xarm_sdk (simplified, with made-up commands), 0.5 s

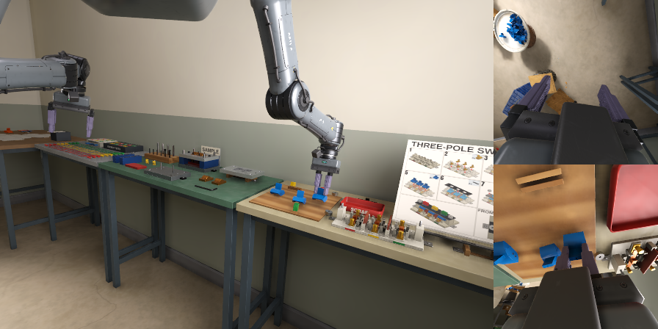R 338 -528 53, -17 12 -98, -57 -82 0, 24. L 314 358 237, 10 20 -97, 38 -91 -15, 94. Base. Camera -573 -210 334, 98 -4 -21, -3 -100 5
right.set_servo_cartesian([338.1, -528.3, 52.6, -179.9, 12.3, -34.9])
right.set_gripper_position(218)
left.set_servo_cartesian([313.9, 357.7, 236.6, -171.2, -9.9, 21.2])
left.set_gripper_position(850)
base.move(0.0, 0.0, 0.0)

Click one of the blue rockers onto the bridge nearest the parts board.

right.set_servo_cartesian([316.8, -536.3, 112.5, -179.7, 10.4, -34.9])
right.set_gripper_position(0)
left.set_servo_cartesian([313.9, 357.7, 236.7, -171.2, -9.9, 21.2])
